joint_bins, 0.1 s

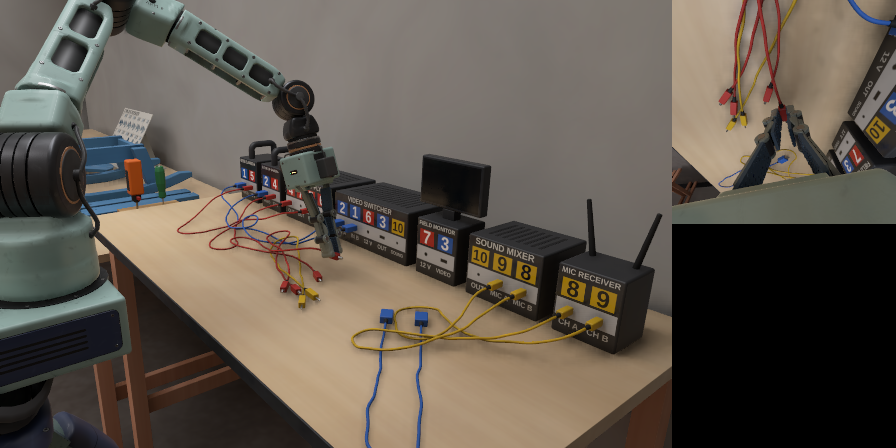R joints -57 47 -61 106 31 47 60, 518 24 66, 9 -30 -95, 96 26 0, 11. Torso joints 316. Base. Camera -70 -751 415, 59 75 -30, 79 -61 0

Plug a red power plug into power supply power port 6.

123 124 130 124 122 127 119 0 128 128 128 128
